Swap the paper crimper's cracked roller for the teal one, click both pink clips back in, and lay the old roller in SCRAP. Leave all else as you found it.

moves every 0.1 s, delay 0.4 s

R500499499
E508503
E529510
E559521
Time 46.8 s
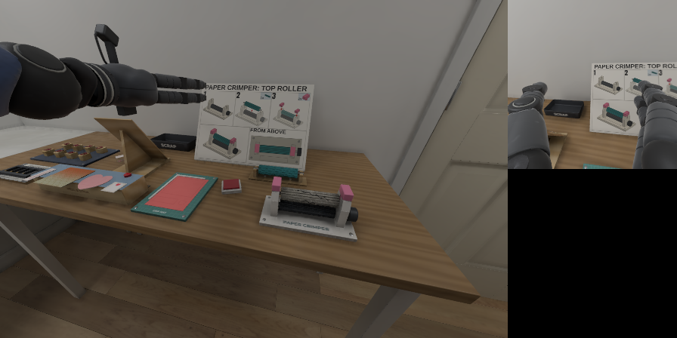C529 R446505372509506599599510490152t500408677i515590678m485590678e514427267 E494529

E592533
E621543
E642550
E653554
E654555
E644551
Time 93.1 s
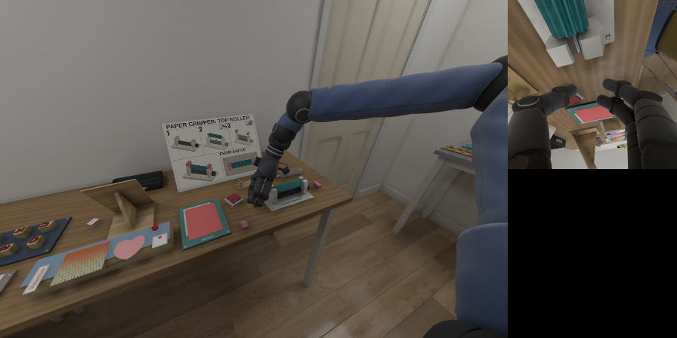C531 R501602374459589482514487402035t500462676i515526678m485513671e638506351 E485531

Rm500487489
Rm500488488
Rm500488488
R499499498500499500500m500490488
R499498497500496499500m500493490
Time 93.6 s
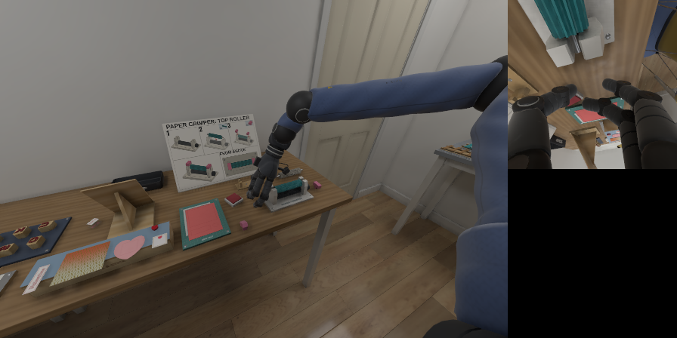C531 R501602374459589482514487402024t500462676i515526678m485490657e638506351 E485531

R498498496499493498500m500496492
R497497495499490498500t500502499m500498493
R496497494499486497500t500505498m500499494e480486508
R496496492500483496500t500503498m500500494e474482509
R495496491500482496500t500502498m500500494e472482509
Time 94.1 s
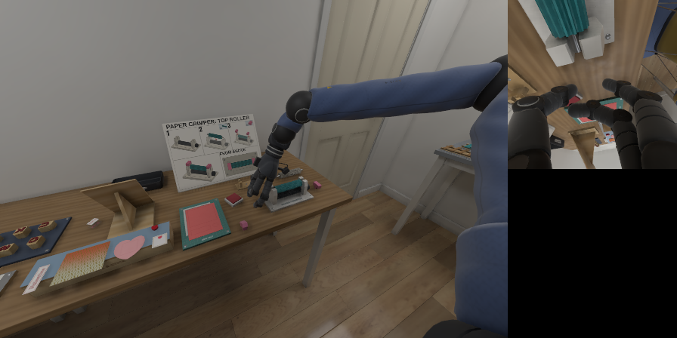C531 R501602373461590480518486403015t500463676i515526678m485475639e636504352 E485531

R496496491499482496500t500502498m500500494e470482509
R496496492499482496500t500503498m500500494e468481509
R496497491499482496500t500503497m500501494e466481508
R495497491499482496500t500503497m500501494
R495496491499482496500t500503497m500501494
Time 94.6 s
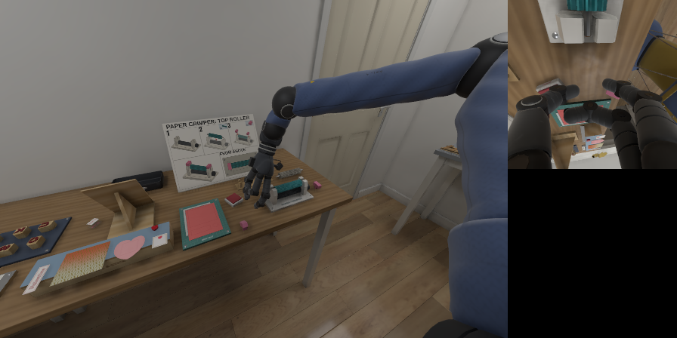C531 R499601370473591470544483412011t500467673i515526678m485473629e622495357 E485531

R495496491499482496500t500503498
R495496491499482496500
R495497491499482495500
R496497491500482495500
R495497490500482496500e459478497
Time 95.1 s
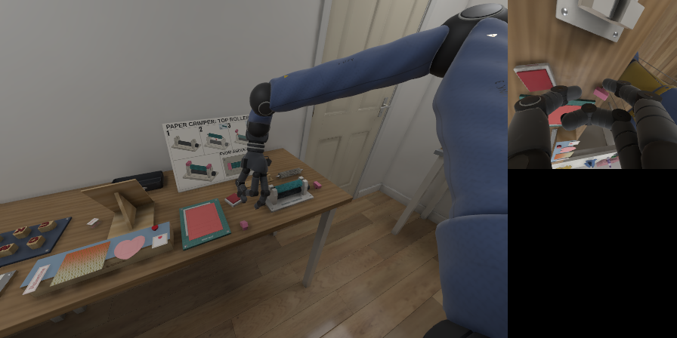C531 R498600365491592462569478431006t500472669i515526678m485475620e604485360 E485531

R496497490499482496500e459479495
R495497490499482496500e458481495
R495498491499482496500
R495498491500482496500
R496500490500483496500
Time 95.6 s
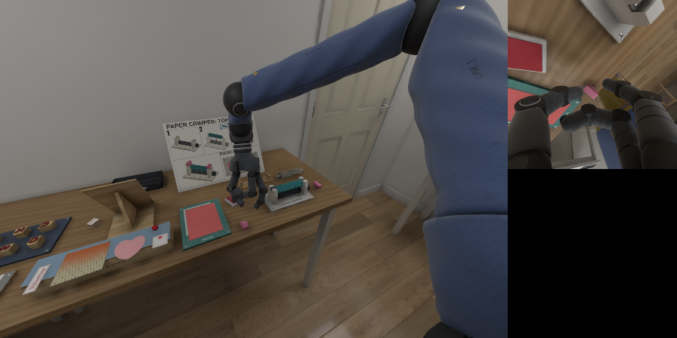C531 R497599361511592461586472458005t500473669i515526678m485475619e583474359 E485531

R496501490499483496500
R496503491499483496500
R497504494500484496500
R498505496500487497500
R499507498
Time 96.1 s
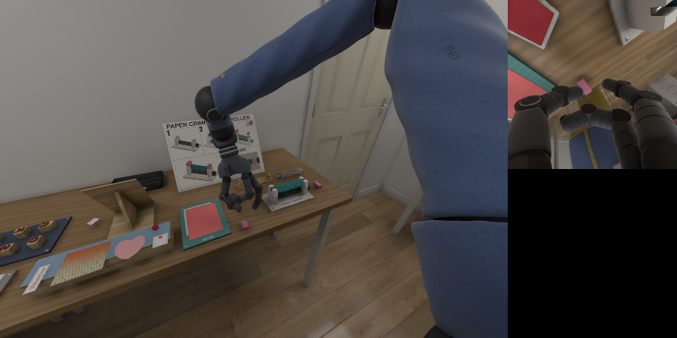C531 R495599357530590467593465488005t500473669i515526678m485475619e562465355 E485531

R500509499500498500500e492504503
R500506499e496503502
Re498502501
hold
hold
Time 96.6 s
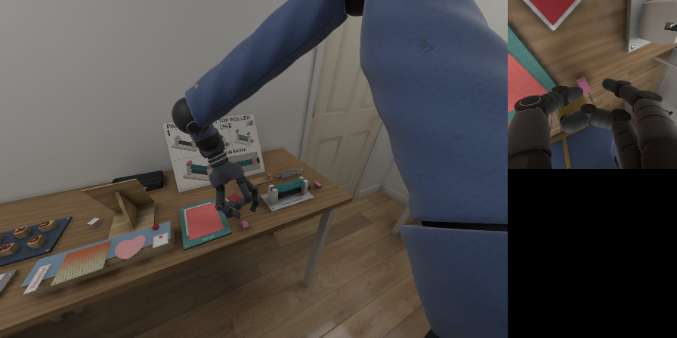C531 R495602355540587473591460508005t500473669i515526678m485475619e550464354 E485531

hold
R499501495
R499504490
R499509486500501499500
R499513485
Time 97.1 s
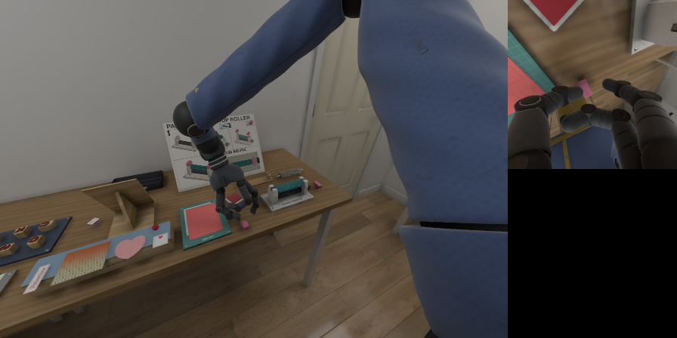C531 R495603355540588473591460508005t500473669i515526678m485475619e550464354 E485531

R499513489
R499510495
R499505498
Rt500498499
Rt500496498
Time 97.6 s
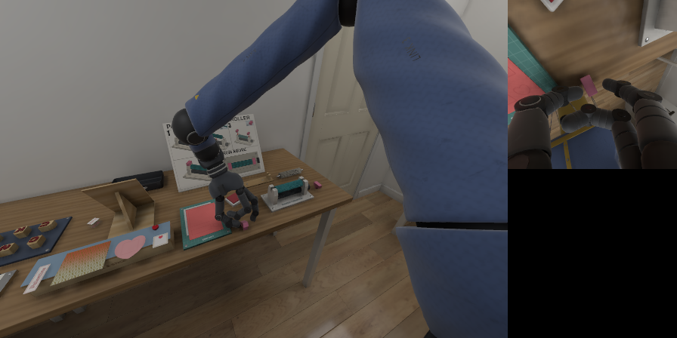C531 R494609349541587473591460508005t500473668i515526678m485475619e549467357 E485531

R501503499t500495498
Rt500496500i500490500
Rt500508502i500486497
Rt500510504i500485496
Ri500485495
